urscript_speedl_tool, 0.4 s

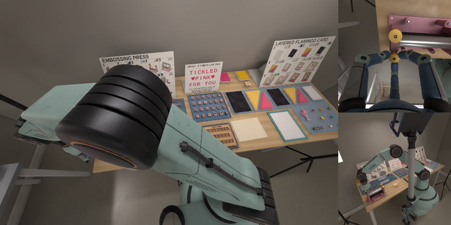R -350 558 114, 1 100 -1, 94 -1 -33, 21, tips 0 -19 145, 15 9 145, -16 9 145. Base. Camera 694, 0 88 48, 100 0 0

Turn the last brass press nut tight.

speedl(in_tool([0.000, 0.000, -0.001, 0.00, -0.01, 0.59]), a=5)
rq_move(249)
set_thumb([0.000, 0.028, -0.017])
set_index([-0.039, -0.024, -0.028])
set_middle([0.038, -0.023, -0.028])
set_base([0.000, 0.000, 0.000])
